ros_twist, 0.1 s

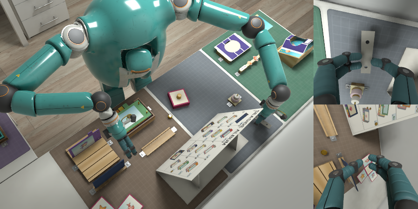R 467 -214 999, 61 15 -78, 79 0 61, 12, tips 0 -15 146, 12 14 147, -12 14 146. L 553 427 839, 1 0 -100, 33 -95 0, 18, tips 0 19 130, 12 -16 131, -12 -16 131. Base. Camera 813 -362 2016, -41 29 -87, 48 87 6

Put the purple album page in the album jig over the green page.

right_twist: {linear: {x: 0.000, y: 0.000, z: 0.000}, angular: {x: 0.00, y: 0.00, z: 0.00}}
right_gripper: {position: 0.012}
right_thumb: {thumb_x: 0.000, thumb_y: 0.000, thumb_z: 0.000}
right_index: {index_x: 0.000, index_y: 0.000, index_z: 0.000}
right_middle: {middle_x: 0.000, middle_y: 0.000, middle_z: 0.000}
left_twist: {linear: {x: -0.044, y: 0.000, z: 0.162}, angular: {x: 0.18, y: -0.49, z: 0.00}}
left_gripper: {position: 0.003}
left_thumb: {thumb_x: 0.000, thumb_y: -0.011, thumb_z: -0.008}
left_index: {index_x: 0.000, index_y: 0.000, index_z: 0.000}
left_middle: {middle_x: 0.000, middle_y: 0.000, middle_z: 0.000}
cmd_vel: {linear: {x: 0.000, y: 0.000}, angular: {z: 0.00}}
